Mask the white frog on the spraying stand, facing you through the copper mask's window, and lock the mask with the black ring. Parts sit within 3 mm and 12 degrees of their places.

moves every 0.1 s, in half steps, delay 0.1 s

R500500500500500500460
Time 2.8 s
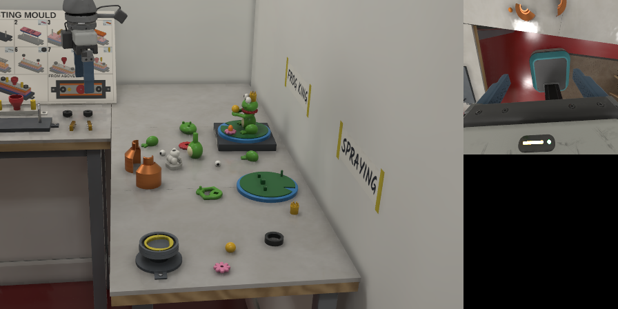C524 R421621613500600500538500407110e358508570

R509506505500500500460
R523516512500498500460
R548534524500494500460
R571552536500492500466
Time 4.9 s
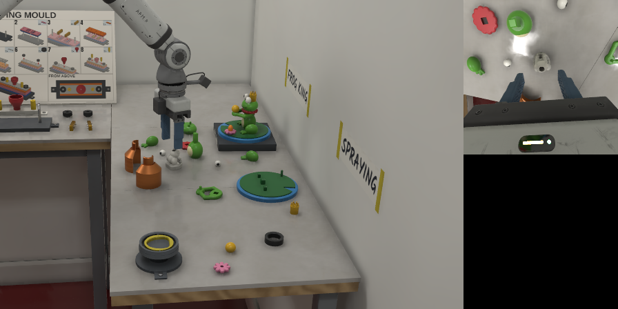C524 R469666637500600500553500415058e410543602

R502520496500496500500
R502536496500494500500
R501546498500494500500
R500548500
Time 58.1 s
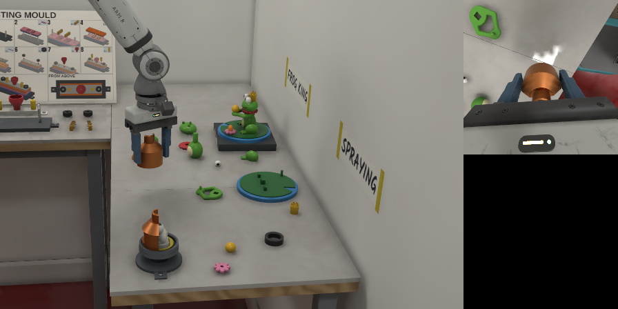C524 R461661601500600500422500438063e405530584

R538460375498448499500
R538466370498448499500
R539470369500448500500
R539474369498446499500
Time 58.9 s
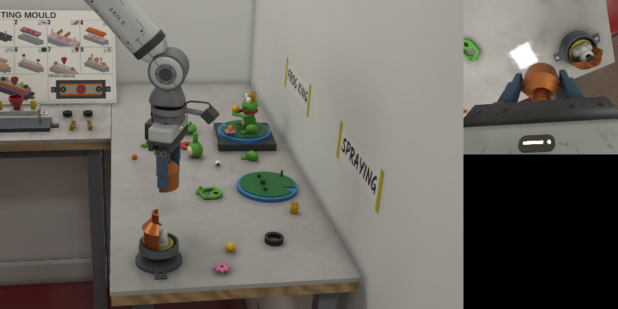C524 R475650553500600501478501402063e406528558

R520526391498450499500
R506550421498460499500
R492568455500474500500
R485564481500488500500
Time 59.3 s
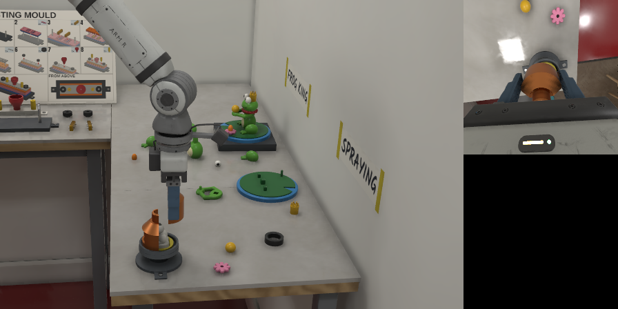C524 R479657530500600500514500401063e411534547

R488544493
R492520498
hold
hold
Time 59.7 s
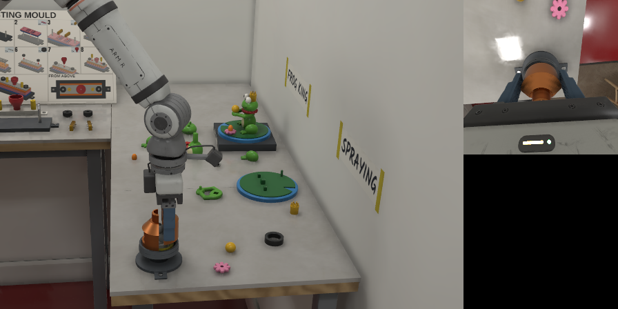C524 R477665529500600500517500401063e414538544

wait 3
R497502501
R496508500
R493510501
R494510499500498500500
R496508498
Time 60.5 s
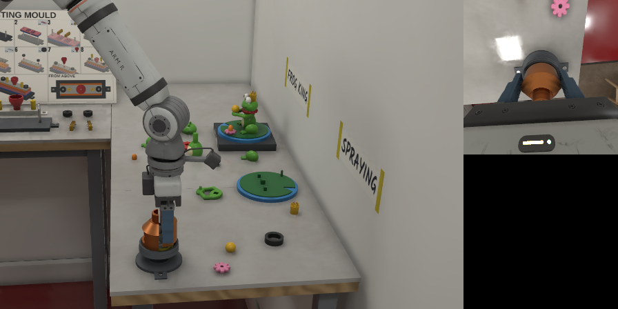C524 R476667529500600500517500401063e415538544

R498508499
R500508500
R499510502
R500510500
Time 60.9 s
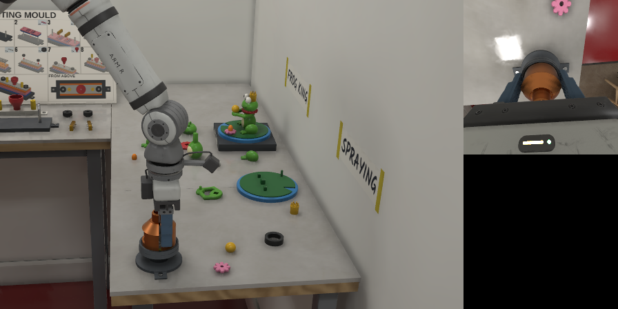C524 R476669529500600500517500402063e416539544

R500508500
hold
hold
R500498500
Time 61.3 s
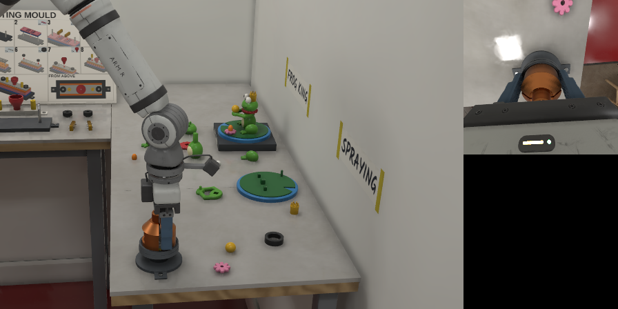C524 R475670529500600500517500402063e416540544

hold
hold
hold
R500500500500500500517
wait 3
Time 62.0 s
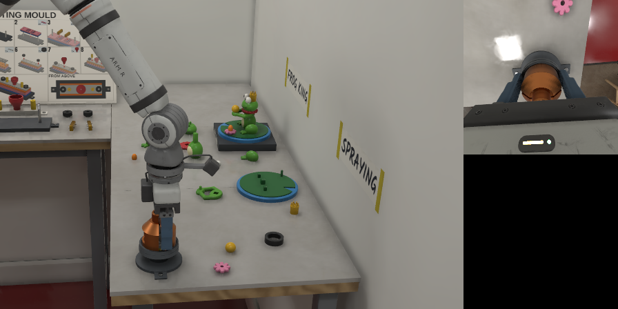C524 R476670529500600500517500402069e416540544

hold
hold
R500494500
R500476500
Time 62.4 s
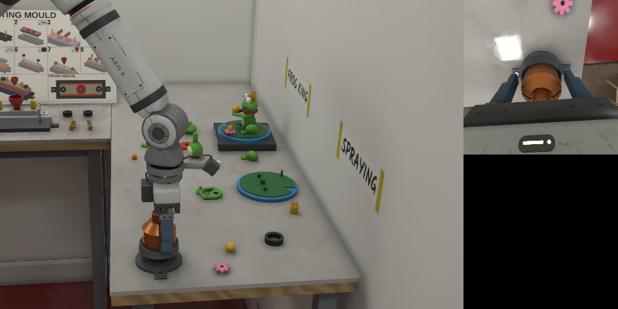C524 R476670529500600500517500402080e416540544

R505458503
R526446512
R557448524500500500478
R596462538
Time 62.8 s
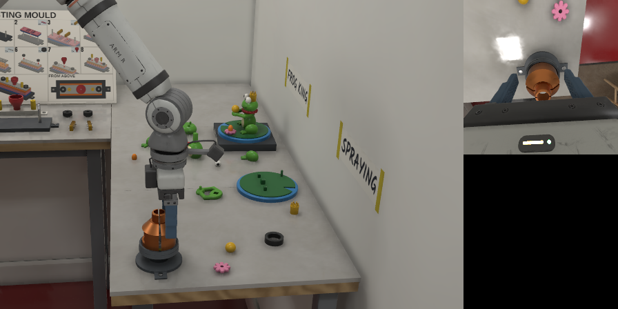C524 R479661530500600500517500402080e414537545

R619480548
R631496552500498500500
R632508555500496500500
R630520554501496498500
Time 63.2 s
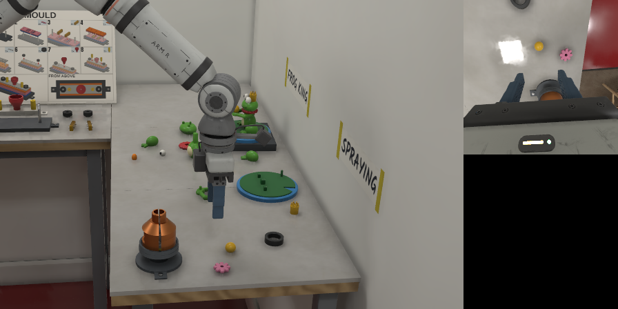C524 R499658538499600500518500402058e423546550

R625530551501496498500
R607538542
R584542534499498497500
R553542520499498497500
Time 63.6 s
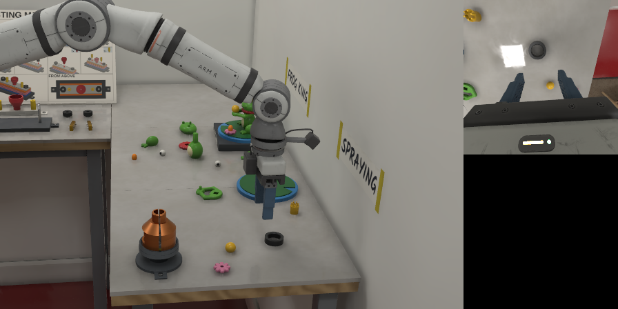C524 R525664549499600500520500402058e437570555

R527534510
R510520503
hold
hold
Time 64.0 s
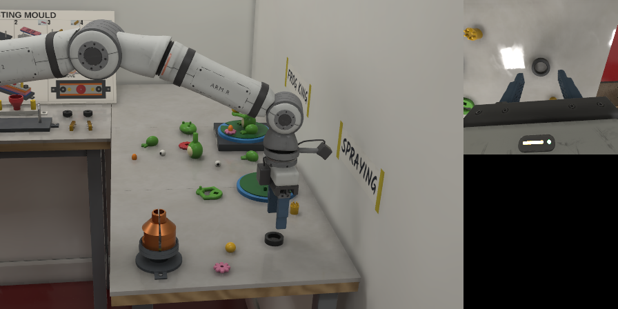C524 R531670551500600500521500402058e441584557

hold
R499508497
R496518498
R496532498
R498538499
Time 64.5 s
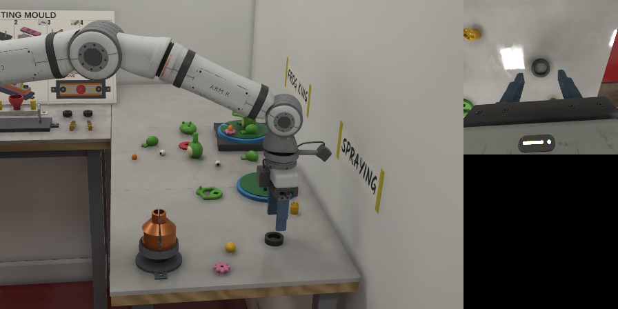C524 R531672551500600500521500402058e442584556

R498542499
R500538500
R500530500
R500520500
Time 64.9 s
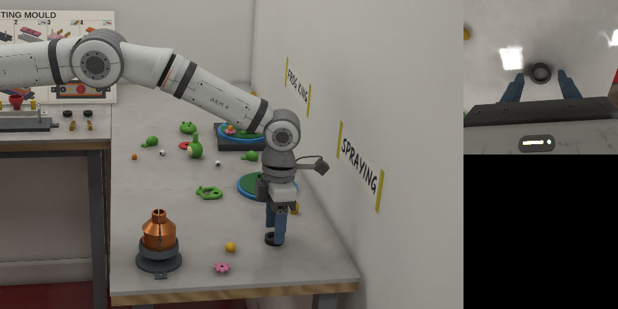C524 R530680551500600500521500402058e442588556

hold
hold
hold
R500500500500500500460
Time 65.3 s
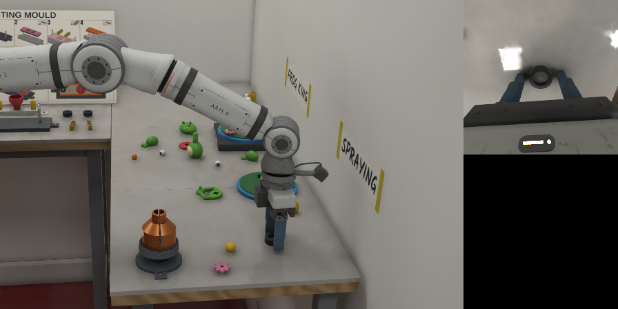C524 R530682551500600500521500402058e443590556

R500500500500500500460
R500500500500500500460
R500498500500500500460
R500500500500500500490
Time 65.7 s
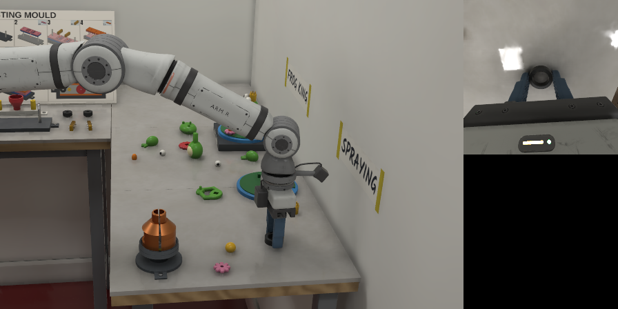C524 R530682551500600500521500402039e443590556

R500500500500500500490
R500494500500500500490
R500486500
R498470499
R498452499
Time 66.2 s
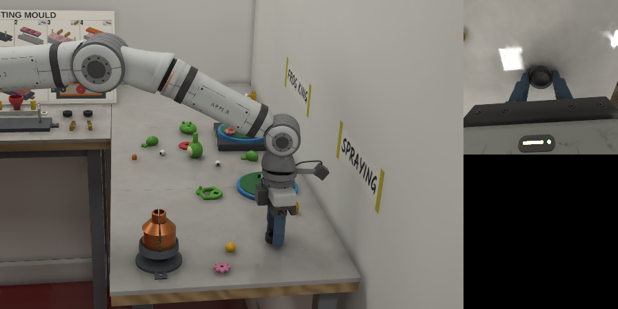C524 R530681551500600500521500402039e443590556

R498444499
R499456502
R500476500
R500492500
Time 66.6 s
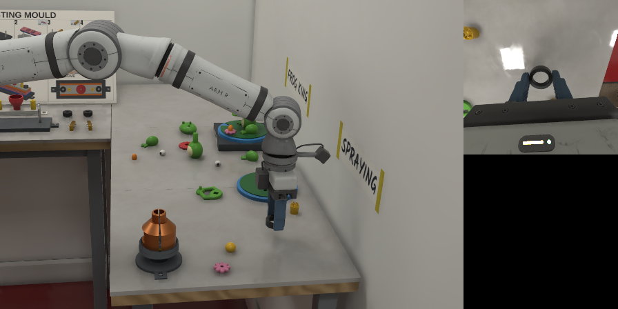C524 R530672551500600500521500402039e441584556

hold
hold
R488486496
R472470489
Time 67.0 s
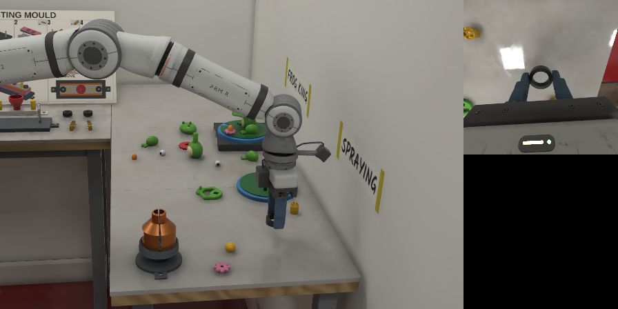C524 R530671551500600500521500402039e441583556

R444452477
R418446467
R397442460
R387444457
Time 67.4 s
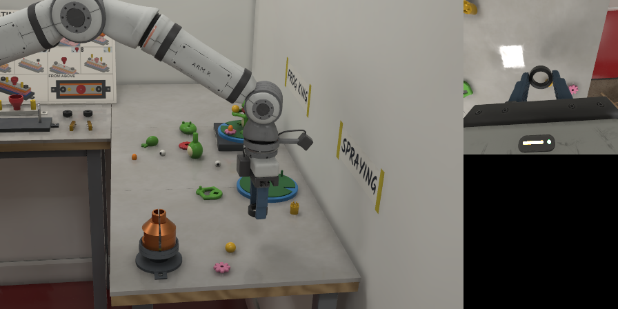C524 R518662546501600500521500402039e435566554

R381450454
R382456453
R381460452
R382468453
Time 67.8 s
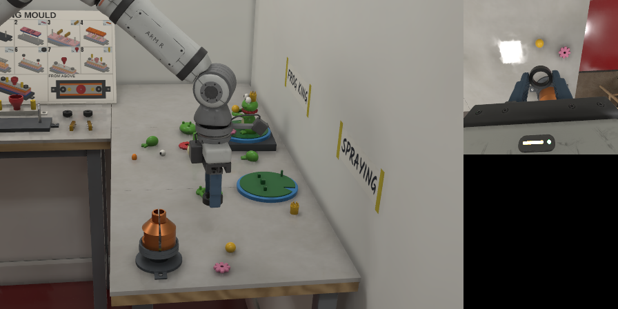C524 R498653538501600500521500402039e420542550

R395482459
R413496467
R442512478
R468520487
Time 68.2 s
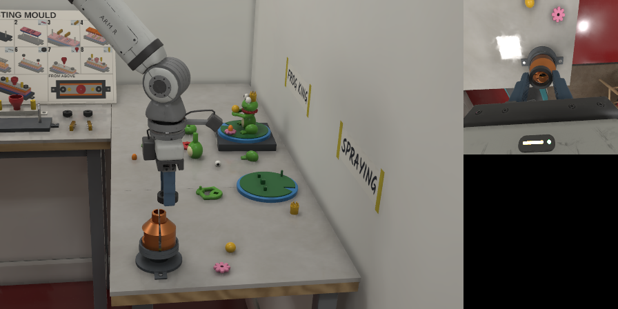C524 R475649529501600500521500402039e406530547

R488518493
hold
hold
hold
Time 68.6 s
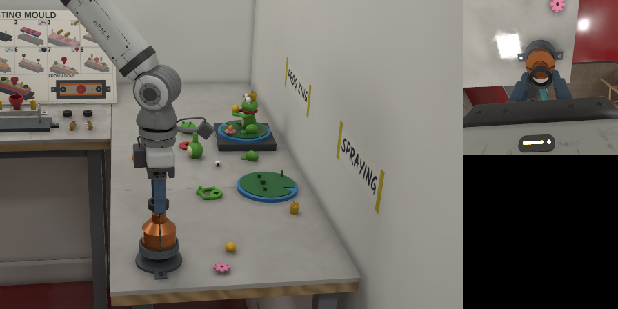C524 R472652528500600500521500402039e405529546

R500502500
R500506500
R500510500
R502512501
R502512501
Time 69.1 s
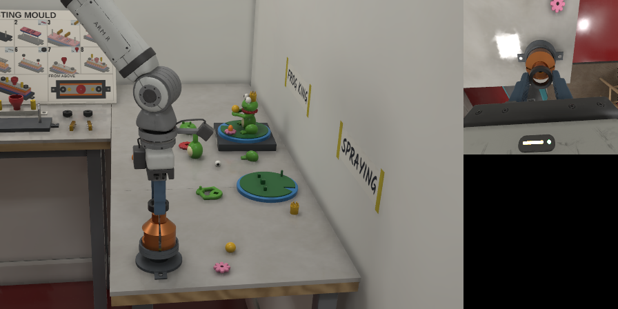C524 R472653528500600500521500402039e406530546

R500510500
R500510500
R500510500
R500512500
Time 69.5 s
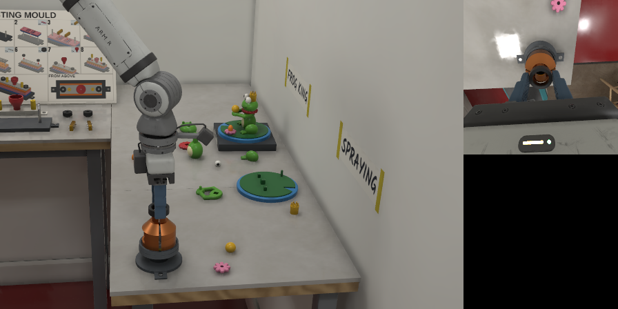C524 R473655528500600500521500402039e407531545

R500510500
R500510500
R500510500
R500510500
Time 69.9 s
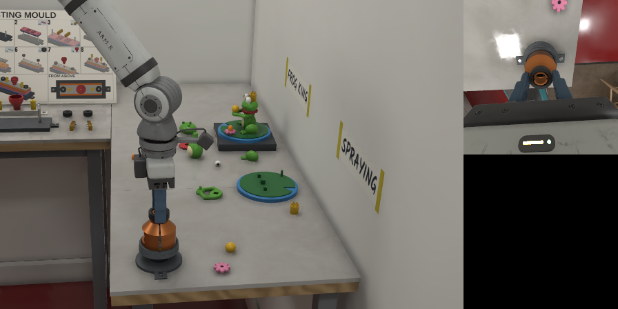C524 R473657528500600500521500402039e408532545

R500510500
hold
hold
R498502499500500500517
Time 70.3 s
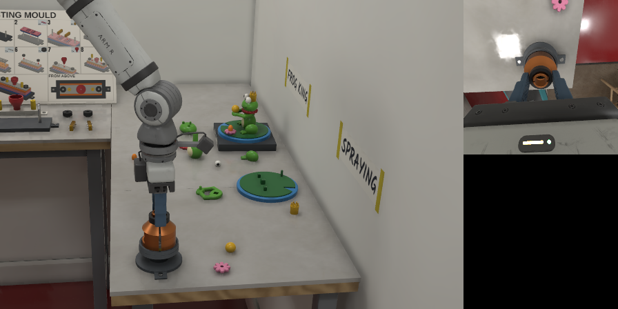C524 R473659528500600500521500402039e409533545

hold
hold
R500502500
hold
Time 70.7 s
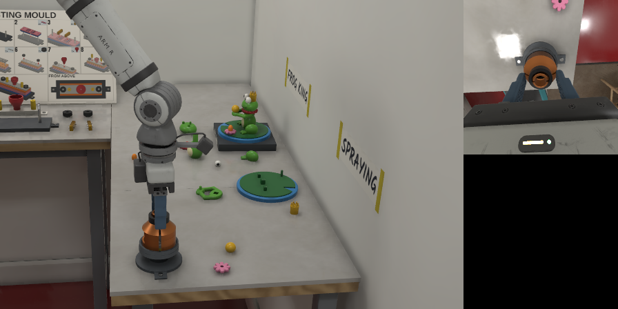C524 R473659528500600500521500402056e409533545

hold
R500496500500500500540
R500484500500500500540
R497468501500500500540
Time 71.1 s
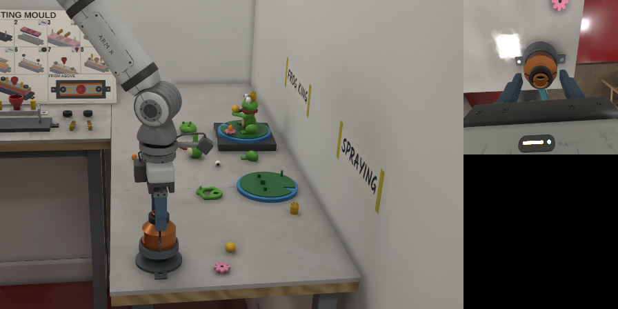C524 R473659528500600500521500402064e409533545

R493446501500500500536
R486428497
R478424495
R469432495
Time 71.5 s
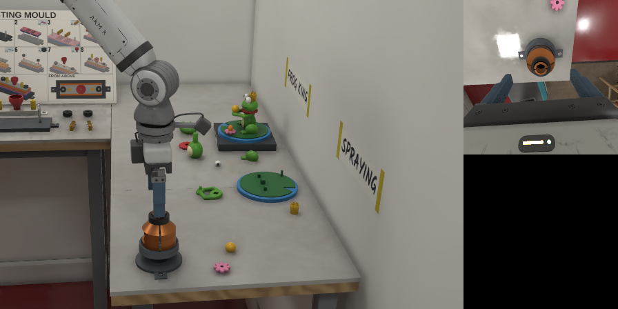C524 R471648528500600500521500402105e404528546

R471450496
R475466496
R486484497
hold
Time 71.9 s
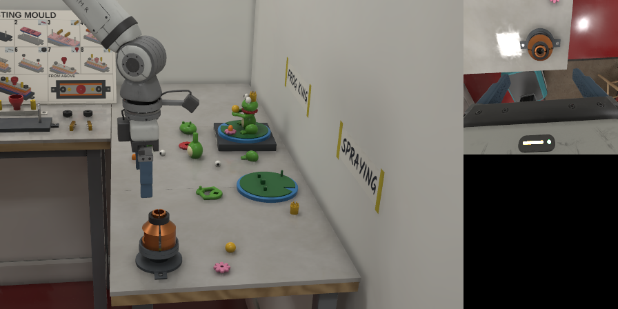C524 R465638527500600500521500402109e395522547

hold
hold
hold
hold
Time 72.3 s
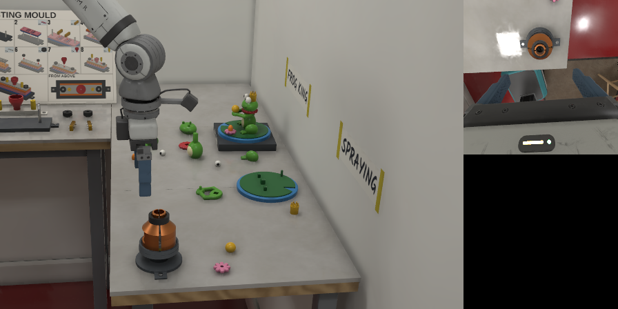C524 R465638527500600500521500402109e394521547

hold
hold
hold
hold
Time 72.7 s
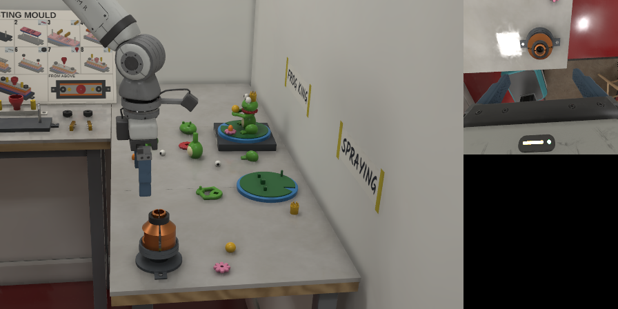C524 R465638527500600500521500402109e394521547

hold
hold
hold
hold
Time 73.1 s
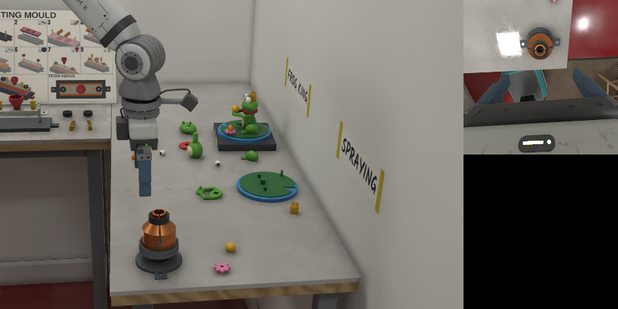C524 R465638527500600500521500402109e394521547

done
